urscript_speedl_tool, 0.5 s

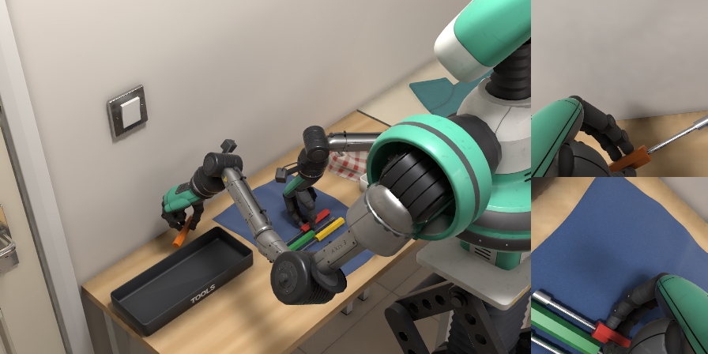R 65 1205 1348, 31 90 -32, -62 44 64, 11, tips 15 34 124, 23 60 125, 6 61 124, -10 42 56, -22 42 51. L -210 1158 1300, 0 100 1, 97 0 -25, 11, tips 15 -31 124, 23 -57 125, 6 -58 125, -10 -42 56, -22 -41 51. Base. Camera 1227, -2 62 78, 100 3 0

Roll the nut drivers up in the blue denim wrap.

speedl(in_tool([-0.002, 0.001, 0.003, 0.00, 0.00, 0.00]), a=5) # right
rq_move(207) # right
set_thumb([-0.003, -0.036, 0.010]) # right
set_index([0.002, 0.025, 0.005]) # right
set_middle([0.001, 0.023, 0.006]) # right
set_ring([0.000, -0.004, 0.000]) # right
set_little([0.000, 0.000, 0.000]) # right
speedl(in_tool([0.011, 0.040, -0.013, 0.01, 0.00, 0.09]), a=5) # left
rq_move(254) # left
set_thumb([0.000, 0.000, 0.000]) # left
set_index([0.000, 0.000, 0.000]) # left
set_middle([0.000, 0.000, 0.000]) # left
set_ring([0.000, 0.000, 0.000]) # left
set_little([0.000, 0.000, 0.000]) # left
set_base([0.000, 0.000, 0.000])
